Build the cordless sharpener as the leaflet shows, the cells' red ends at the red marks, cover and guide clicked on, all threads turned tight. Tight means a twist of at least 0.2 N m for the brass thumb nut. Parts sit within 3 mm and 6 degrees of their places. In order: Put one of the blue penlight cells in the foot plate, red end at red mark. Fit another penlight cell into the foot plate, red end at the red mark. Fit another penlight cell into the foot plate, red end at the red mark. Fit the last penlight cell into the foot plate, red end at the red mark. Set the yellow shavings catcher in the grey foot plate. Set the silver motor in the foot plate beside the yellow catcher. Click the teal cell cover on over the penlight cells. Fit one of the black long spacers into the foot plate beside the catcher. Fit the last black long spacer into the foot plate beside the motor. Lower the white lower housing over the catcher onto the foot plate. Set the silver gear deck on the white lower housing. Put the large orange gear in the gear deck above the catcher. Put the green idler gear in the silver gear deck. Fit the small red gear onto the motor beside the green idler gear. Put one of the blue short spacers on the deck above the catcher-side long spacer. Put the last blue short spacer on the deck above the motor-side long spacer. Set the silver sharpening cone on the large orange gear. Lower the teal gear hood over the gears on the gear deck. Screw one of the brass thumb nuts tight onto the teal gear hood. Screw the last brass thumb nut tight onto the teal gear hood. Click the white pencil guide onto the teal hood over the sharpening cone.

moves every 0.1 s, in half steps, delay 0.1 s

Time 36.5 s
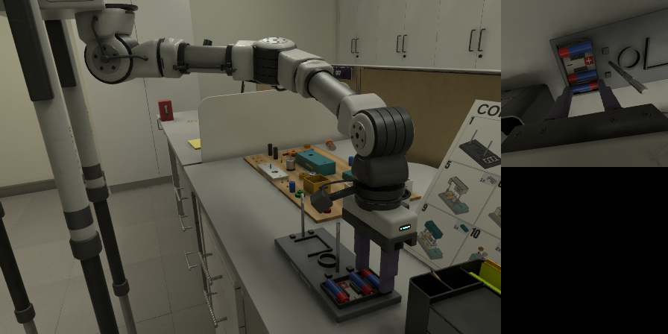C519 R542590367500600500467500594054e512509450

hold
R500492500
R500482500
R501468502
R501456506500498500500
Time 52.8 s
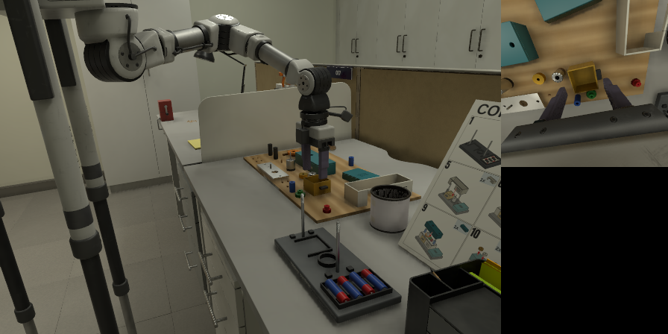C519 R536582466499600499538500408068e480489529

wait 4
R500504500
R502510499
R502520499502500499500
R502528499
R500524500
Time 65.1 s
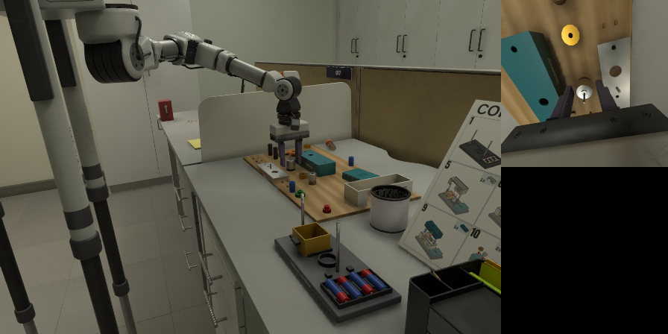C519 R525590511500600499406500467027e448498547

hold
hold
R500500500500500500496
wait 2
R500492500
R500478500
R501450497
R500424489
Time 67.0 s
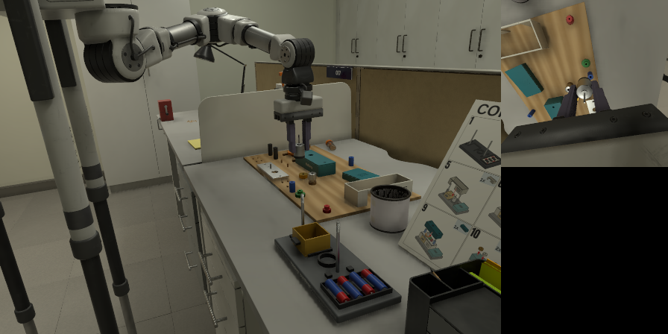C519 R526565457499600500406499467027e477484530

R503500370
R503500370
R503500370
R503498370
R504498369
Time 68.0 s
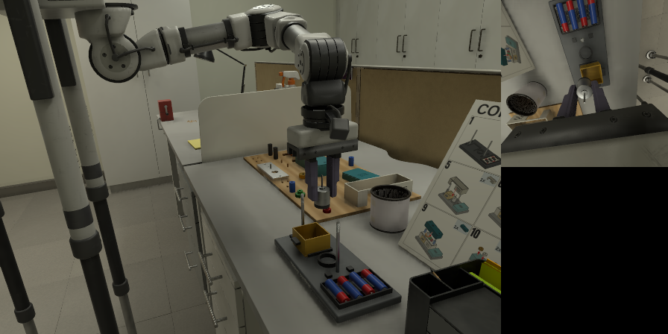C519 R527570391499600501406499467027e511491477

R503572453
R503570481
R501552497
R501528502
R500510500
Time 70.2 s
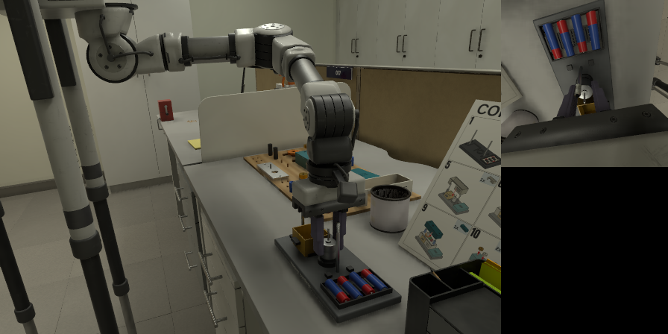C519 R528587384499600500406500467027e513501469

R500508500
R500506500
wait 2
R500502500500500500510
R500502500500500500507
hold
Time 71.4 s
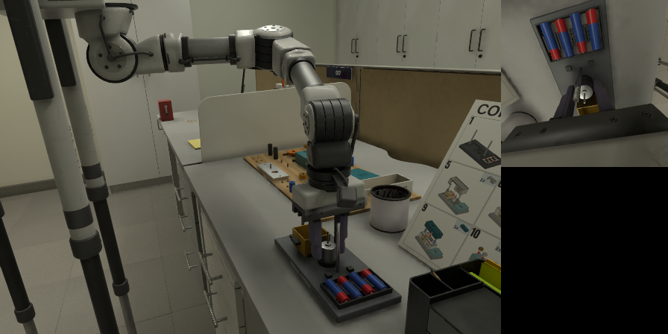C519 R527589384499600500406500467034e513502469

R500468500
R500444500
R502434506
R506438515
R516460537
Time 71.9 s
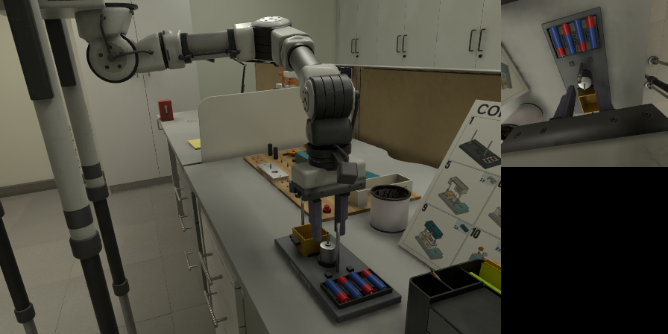C519 R528577385500600500406500467034e512495472

R528482564
R541496589500500500540
R550498605500500500540
R553500612500502500540
R551500613500506500540
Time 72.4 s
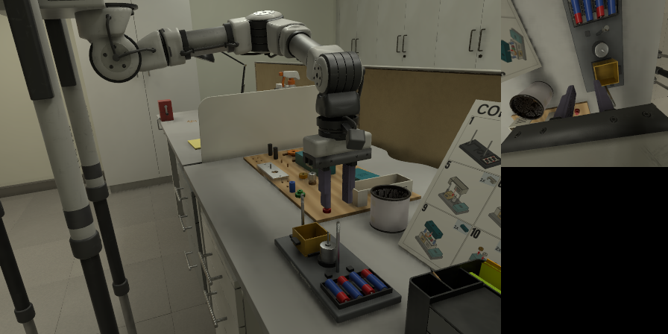C519 R538572406500600500406500467048e507492491

R551502613501524502540
R552500615501552502540
R552500615500576500500
R552500615500588500500
R553500612502594499500
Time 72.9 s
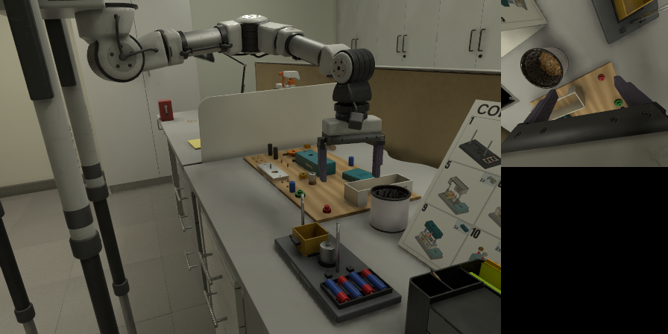C519 R551573436499600499400499509110e498493509

R553500612502596499500
R551502613502594499500
R552504615500590500500
R548514606500574500500
R542532591500548500500
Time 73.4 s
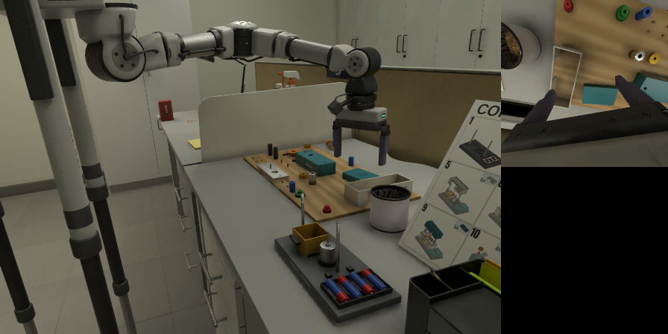C519 R565573466499600499440500580110e492497517

R530540565502524499500
R519532538
R509518516
hold
hold
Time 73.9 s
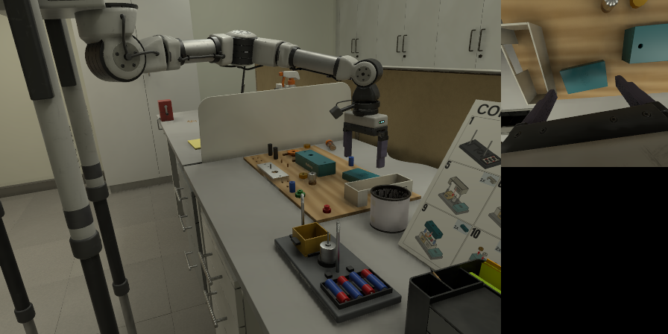C519 R571581479499600500453500588110e492501518

hold
R500500500
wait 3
R500504500
R500510500
R500524500
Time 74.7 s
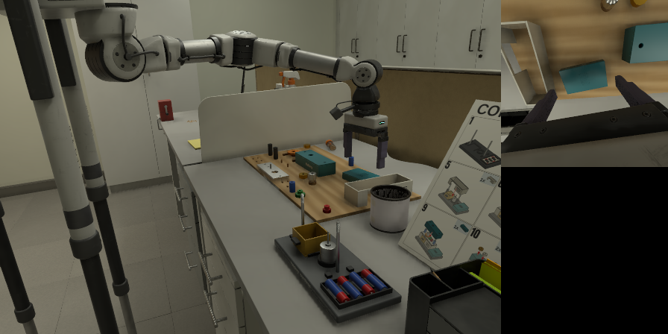C519 R571581479499600500453499588110e492502518

R500536500497502499500
R500544500
R500544500500500500500
R500530500
R500516500
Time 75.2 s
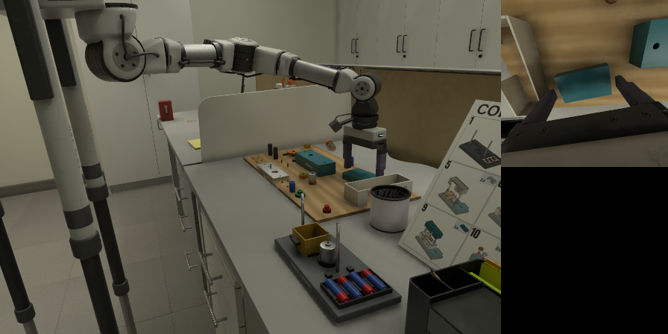C519 R571591479499600499453500589110e493507517

hold
R500502500
R500500500500500500482
hold
hold
hold
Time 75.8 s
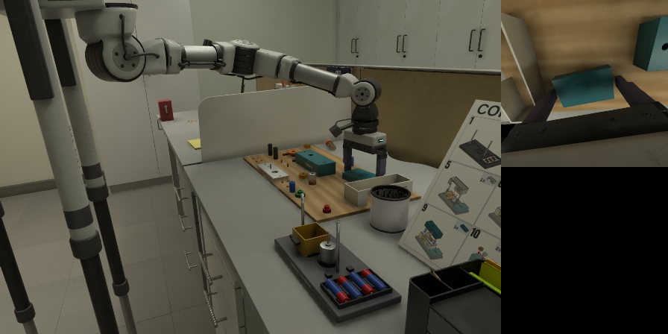C519 R571592479499600499453500588106e493508517

hold
hold
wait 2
R500492500500500500493
R500478500500500500504
R499450498
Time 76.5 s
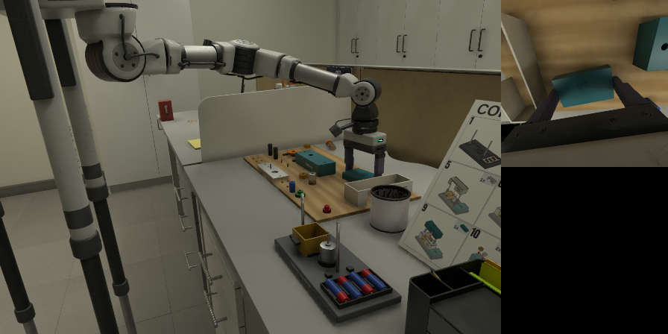C519 R571591479499600500453500588097e493507517

R498424494500498500500
R493406479500492500500
R485404456500484500500
R476416423500474500500
R467436399500464500500
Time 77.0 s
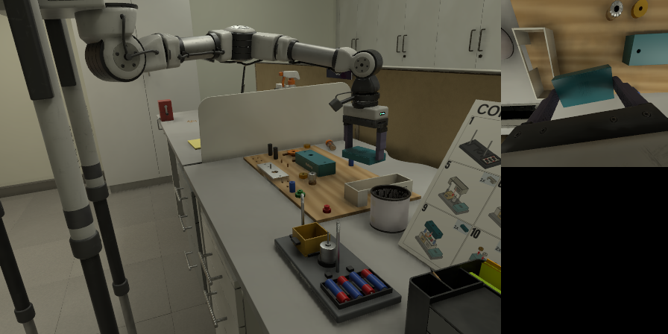C519 R569570472500600500446500584097e492494517

R463464383499458503500
R462486377498456501500
R461498375498456501500
R459500376500456500500
R459500376500456500500
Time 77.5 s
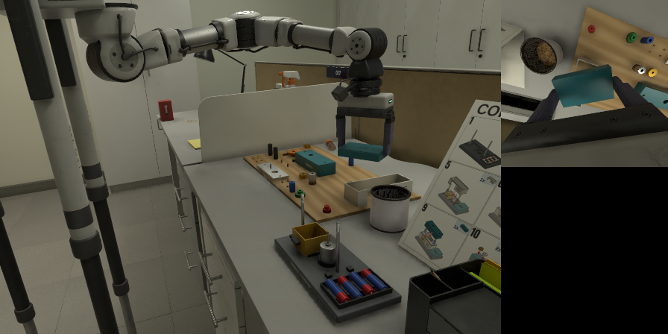C519 R558563437500600500416500554097e500489506

R459500376500456500500
R462500377498456501500
R462500377498454501500
R460500378499454498500
R459500376499456498500
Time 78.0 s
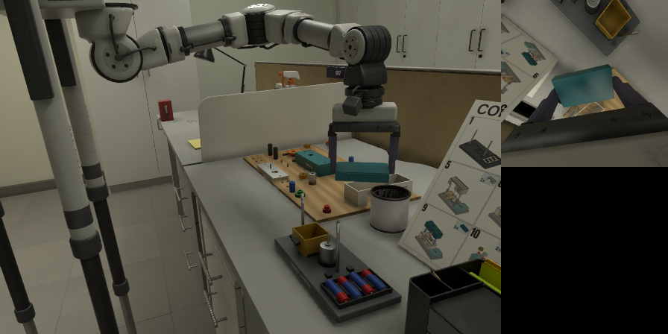C519 R548563408499600500402499520097e509487485

R460498378498456501500
R462500377498456501500
R462500381500456500500
R463502390500460500500
R472512414500470500500
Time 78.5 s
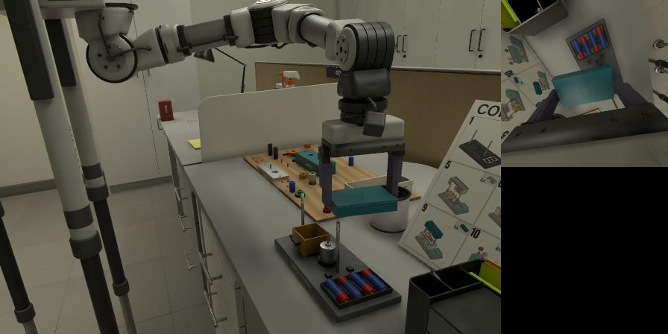C519 R538563376499600500402499480097e512488458

R481530441499480498500
R492554471497488499500
R498574490
R499580498
R500574500500500500500
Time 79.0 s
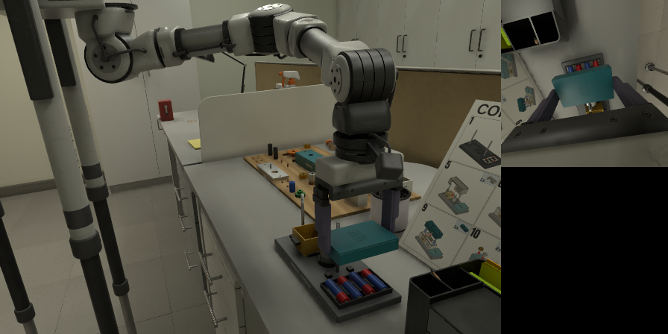C519 R534576365500600500406499467097e512496450

R501550502
R500526500
R500508500
R500502500
hold
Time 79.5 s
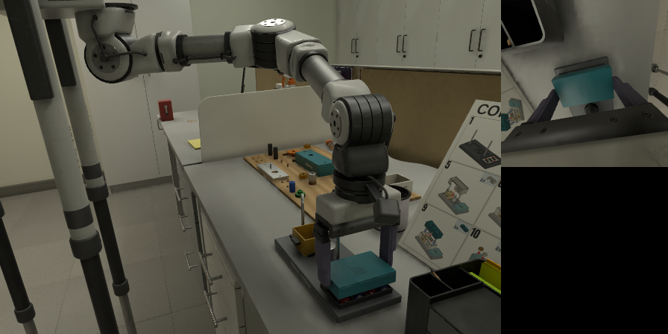C519 R534585365500600500406500467097e512500449

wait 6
R500502500
R500506500
R500510500
R500510500
R500510500
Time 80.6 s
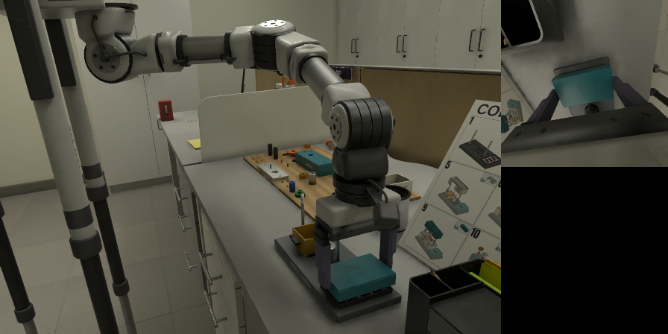C519 R534587365500600500406500467097e512501449

R500508500
R500508500
R500510500
R500510500
R500508500
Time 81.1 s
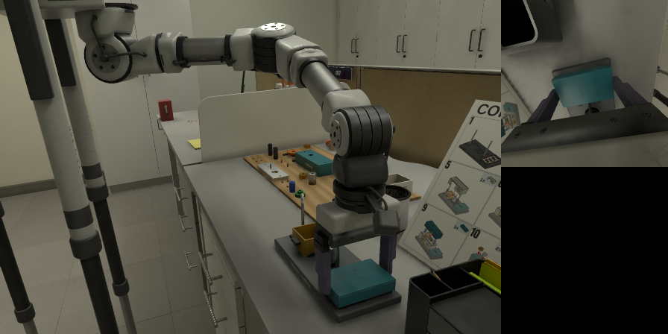C519 R534589365500600500406500467097e512503448

R500506500
hold
hold
R500500500
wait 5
R500500500500500500490
hold
R500502500
R500506500
R500510500
R500514500
R500518500
R500522500
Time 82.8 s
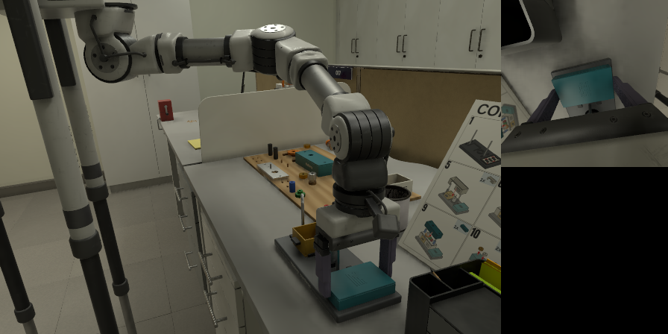C519 R534590365500600500406500467097e512503448

hold
R500522500
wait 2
R500516500
R500510500
R500504500
R500498500
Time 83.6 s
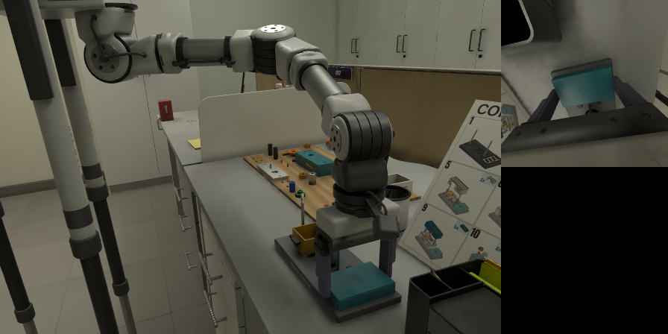C519 R534590365500600500406500467097e512503448

hold
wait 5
R500500500500500500510
R500500500500500500507
hold
hold
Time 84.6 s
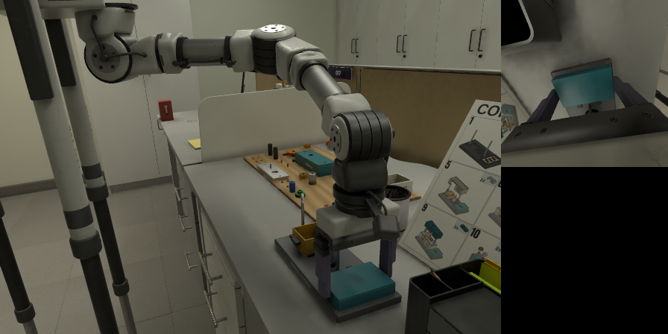C519 R534590365500600500406500467107e512503448

hold
R500492500
R500480500
R500454500
R500428504
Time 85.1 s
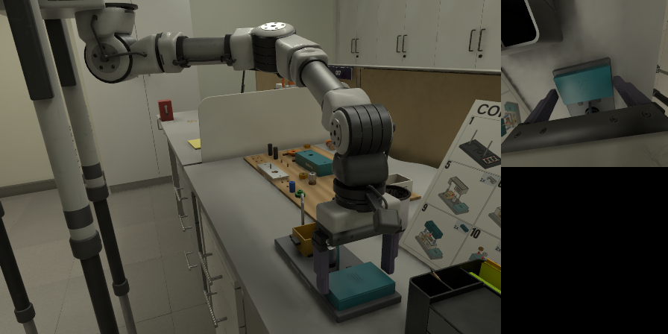C519 R534586365500600500406500467104e512500449

R498410520
R495404544
R493412575
R489430601500500500460
R486458619500500500460
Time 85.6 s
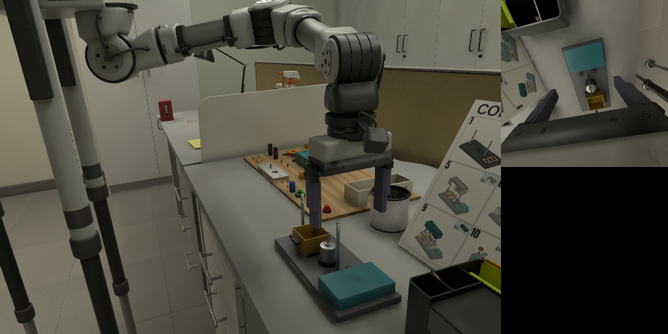C519 R533563380500600499406500467104e512486466

R485480626501500502460
R486496628
R486502628501500502460
R486502628500500500460
R486500628501500502460
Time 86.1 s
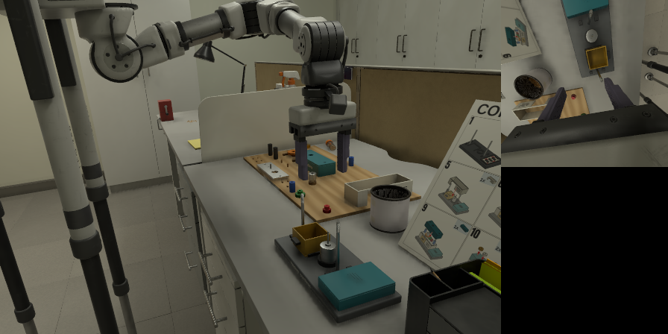C519 R529560413500600499406500467064e502480498

R488500627503500501466
R487502626
R485502626
R486500628
R488500627
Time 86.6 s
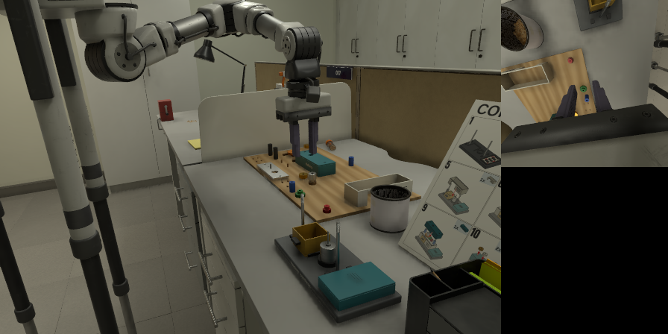C519 R525560447500600500406500467030e482478524

R487500626
R485500626
R485500626
R487500626
R487500626
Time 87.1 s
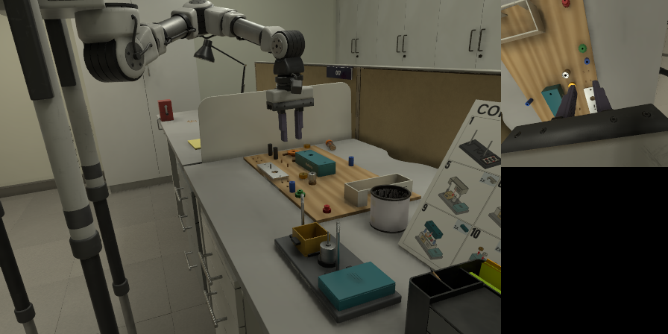C519 R521560481500600499406500467030e457477540

R486500628
R486502628
R487510626
R487522626
R485546626
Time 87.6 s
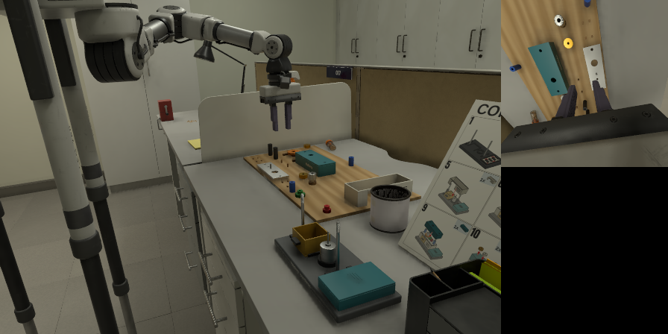C519 R518562514500600499406500467030e436480547

R486566624
R489574610
R491570591
R493550560
R496526532
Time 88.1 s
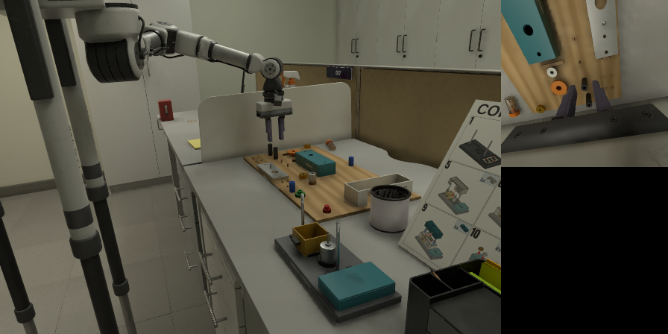C519 R515579541500600499406500467030e430491550

R500510511
hold
R500500500501500502500
hold
hold
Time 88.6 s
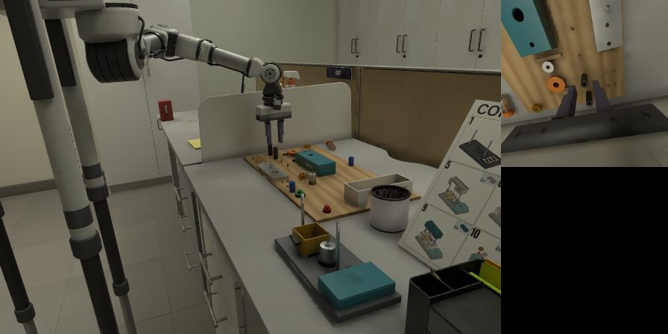C519 R515581542499600500406499467030e430491550

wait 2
R500506500
R500514500
R501530502
R501540502
R502534499
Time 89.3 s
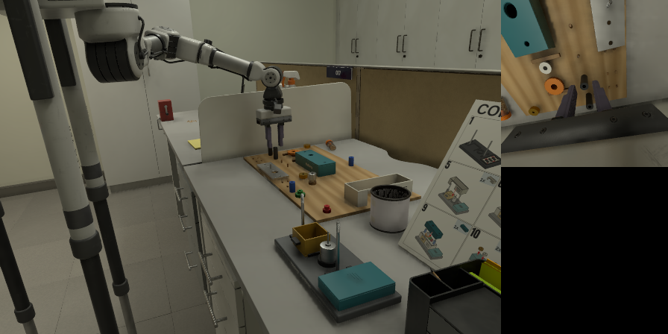C519 R515586542499600500406499467030e431494550

R500522500
R500508500
hold
R500500500499498498482
hold
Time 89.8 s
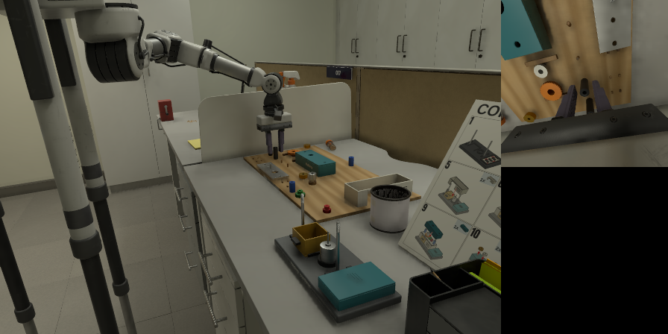C519 R515589542500600500406500466030e431496550

R500500500500500500500
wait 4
R500500500500500500496
hold
hold
R500492500
R499480498
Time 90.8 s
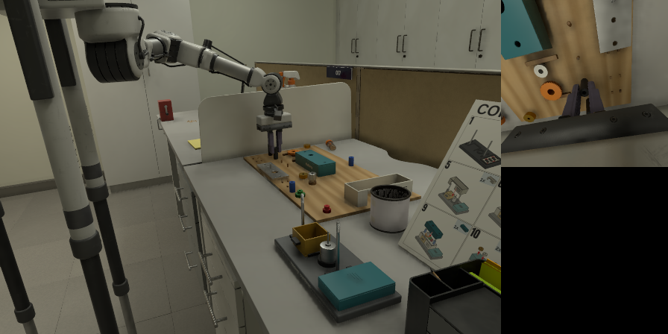C519 R515589542500600500406500466015e431496550

R499454498
R500428496
R500410480
R500408461
R504420429
